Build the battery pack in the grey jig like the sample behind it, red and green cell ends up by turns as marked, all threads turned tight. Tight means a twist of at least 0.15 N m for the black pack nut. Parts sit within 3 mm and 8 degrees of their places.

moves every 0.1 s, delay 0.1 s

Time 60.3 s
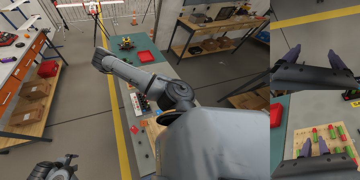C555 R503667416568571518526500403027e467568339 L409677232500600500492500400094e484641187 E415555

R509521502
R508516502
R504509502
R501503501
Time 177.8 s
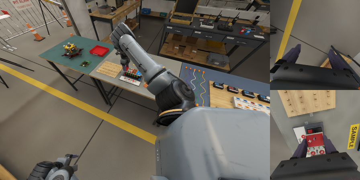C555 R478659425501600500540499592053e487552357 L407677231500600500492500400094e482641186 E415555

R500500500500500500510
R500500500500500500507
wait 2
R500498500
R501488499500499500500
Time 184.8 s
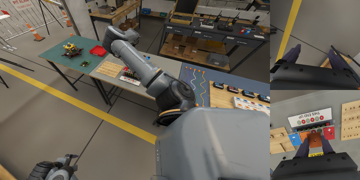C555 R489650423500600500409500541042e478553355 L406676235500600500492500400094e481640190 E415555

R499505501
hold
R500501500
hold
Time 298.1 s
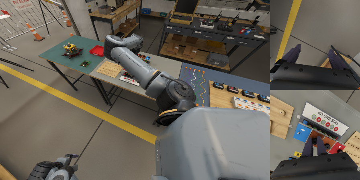C555 R500657415500600501402500482018e477559350 L407677231500600500492500400094e482641186 E415555

R500500500500550500500e508483504
R500500500500551500500
R500500500500551500500
R500499500500552500500e511481504
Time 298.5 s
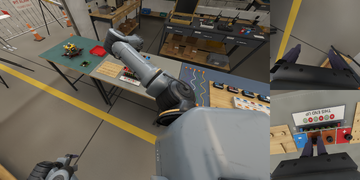C555 R500657415500600500415500553018e480552352 L407678231500600500492500400094e482641186 E415555

R500499500500552500500
R500500500500551501500
R500499500500551501500
R500499500501551500500e514483504
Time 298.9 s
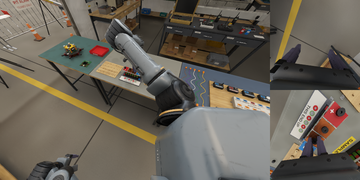C555 R500657415500600500478500598018e485545354 L407678231500600500492500400094e482641187 E415555

R500499500501551500500
R500499500501551500500
R500499500501552501500
R500499500501552501500
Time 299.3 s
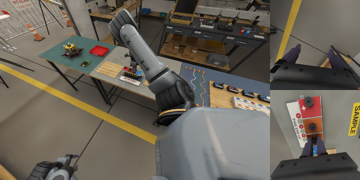C555 R500657415501600500554499584018e492538355 L407677231500600500492500400094e482641186 E415555

R500499500500551500500e519487505
R500499500500551500500
R500499500500551500500
R500499500500551500500
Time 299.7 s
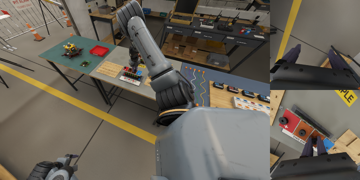C555 R500657415500600500598499521017e500533357 L407677231500600500492500400094e482641186 E415555

R500499500501551500500
R500499500501552500500e522493506
R500499500500552500500
R500499500500551501500
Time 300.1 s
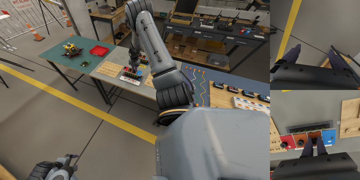C555 R500657415501600500584500446017e509531360 L407677231500600500492500400094e482641186 E415555

R500499500500551501500
R500499500500551501500
R500499500500551500500e506499502
R500499500500551500500e499500500
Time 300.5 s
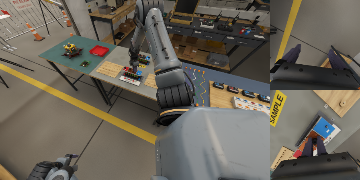C555 R500657415501600500521500402017e515530362 L407677231500600500492500400094e482641186 E415555

R500499500500551500500e501499500
R500499500501548500500e500499499
R500499500501530500500
hold
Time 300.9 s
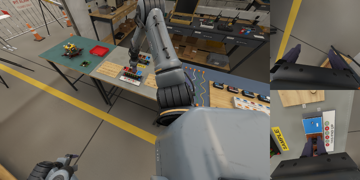C555 R500657415501600500452500412017e516530362 L407678231500600500492500400094e482642186 E415555

hold
R500499500500500500500
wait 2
R500499500500500500510
R500499500500500500508
hold
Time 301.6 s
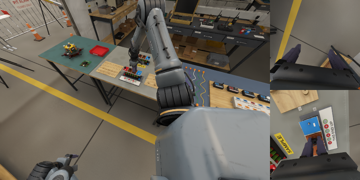C555 R500657415500600500449500414017e516530362 L407677231500600500492500400094e482641186 E415555

hold
R500500500500496500500
R500501500500478500500
R500500500500459500500
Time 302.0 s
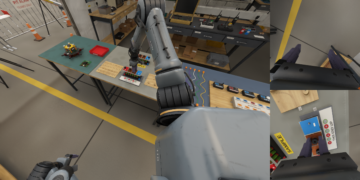C555 R500657415500600500455500411025e514530361 L407677231500600500492500400094e482641186 E415555

R500500500500450500500
R500500500500449500500
R500500500500449500500
R500500501500449500500
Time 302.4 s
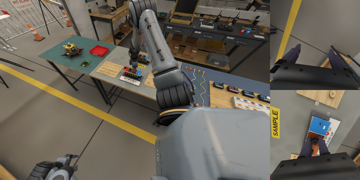C555 R500657415500600500527500404025e505531359 L407677231500600500492500400094e482641186 E415555

R501500501500449500500
R500500500500449500500
R500500499500449500500
R500500499500449500500
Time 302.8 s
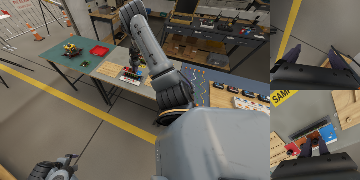C555 R500657415500600501587500451025e496535356 L407677231500600500492500400094e482641186 E415555

R500500500500449500500
R500500501499448500500
R500500501500448500500
R500500500500449500500
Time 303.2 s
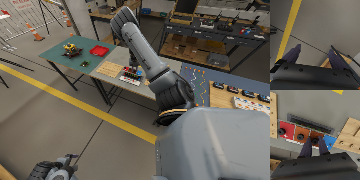C555 R500657415500600500598500518025e490540355 L407677231500600500492500400094e482641186 E415555

R500500500500449500500
R500500500500449500500
R500500500500449500500
R500500500500449500500e491513497
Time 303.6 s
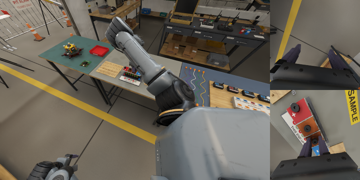C555 R500657415500600501549499587025e482549352 L407677231500600500492500400094e482641186 E415555

R500500500500449500500
R500500500500449500500
R501500500500449499500
R500500500500449499500
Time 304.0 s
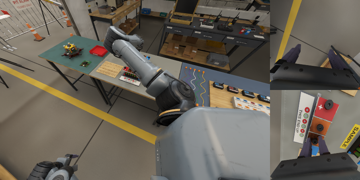C555 R500657415500600501473499596025e478556351 L407677231500600500492500400094e482641186 E415555

R500500500499448500500
R500500500499448500500e498509500
R501500500500449500500e500501500
R499500500500449500500e501497500
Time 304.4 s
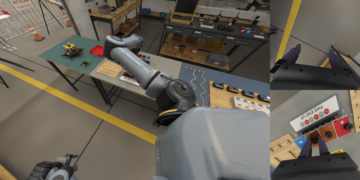C555 R500657415500600500413500548025e477560350 L407677231500600500492500400094e482641187 E415555

R500500500500449500500e500500500
R500500500500452500500e501499501
R500501500500470500500
hold
